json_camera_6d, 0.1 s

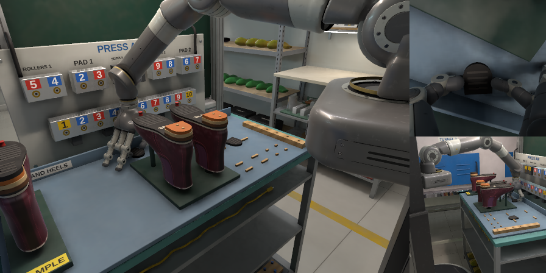R -252 57 965, 2 90 43, -48 38 -79, 44, tips 0 -35 158, 30 116 165, 0 33 161, -30 116 164. Base. Camera 479, -2 -91 -42
{"arm": {"position": [-0.252, 0.057, 0.965], "rotation": [0.875, 0.191, -0.445, -0.484, 0.382, -0.787], "gripper": 0.044, "thumb": [0.000, -0.035, 0.158], "index": [0.030, 0.116, 0.165], "middle": [0.000, 0.033, 0.161], "ring": [-0.030, 0.116, 0.164]}, "base": [0.000, 0.000, 0.000]}

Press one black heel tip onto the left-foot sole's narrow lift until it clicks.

{"arm": {"position": [-0.252, 0.055, 0.965], "rotation": [0.875, 0.191, -0.445, -0.484, 0.381, -0.787], "gripper": 0.029, "thumb": [0.000, -0.026, 0.154], "index": [0.030, 0.115, 0.165], "middle": [0.000, 0.019, 0.155], "ring": [-0.030, 0.114, 0.166]}, "base": [0.000, 0.000, 0.000]}
